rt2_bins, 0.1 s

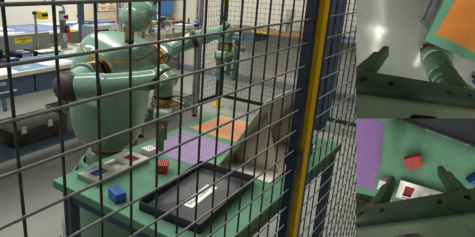R 508 -356 109, 0 0 -100, 40 -91 0, 90. L 414 392 176, 0 0 -100, 0 -100 0, 110. Base. Camera 1129 -1452 615, -43 84 -32, 88 47 3

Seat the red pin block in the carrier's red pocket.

0 128 129 117 128 127 127 63 128 128 128 128 128 128 0 128 128 128
